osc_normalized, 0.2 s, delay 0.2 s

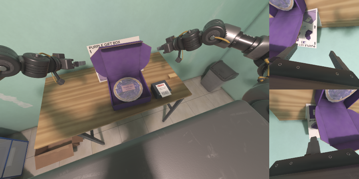R 611 -359 325, 74 29 -61, -36 93 1, 0. L 656 159 323, 71 -36 -60, 44 90 -1, 110. Base. Camera 117 -23 716, 53 -18 -83, -33 -95 0

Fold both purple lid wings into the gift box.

[0.137, 0.060, -0.115, -0.009, 0.013, -0.001, 1.00, 0.127, -0.077, -0.114, -0.004, 0.009, 0.000, -1.00, 0.000, 0.000, 0.000]
